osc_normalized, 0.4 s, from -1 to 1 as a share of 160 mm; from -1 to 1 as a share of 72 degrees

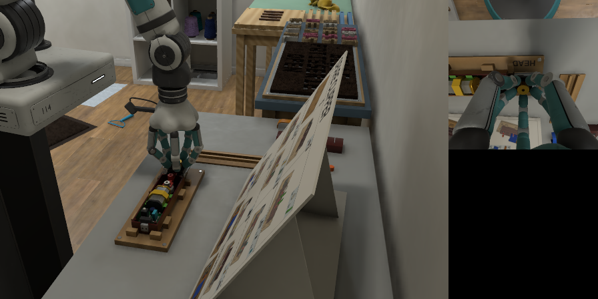R 400 57 857, 0 0 -100, 74 68 -1, 26, tips 0 -21 146, 20 -7 147, 13 17 147, -12 17 147, -20 -6 146. Base. Camera 788 -694 1364, -30 82 -50, 94 34 0

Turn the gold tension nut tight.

[0.005, 0.002, -0.002, -0.001, 0.001, 0.624, 0.68, 0.000, 0.000, 0.000, 0.000, 0.000, 0.000, 0.000, 0.000, 0.000, 0.000, 0.000, 0.000, 0.000, 0.000, 0.000, 0.000, 0.000, 0.000]
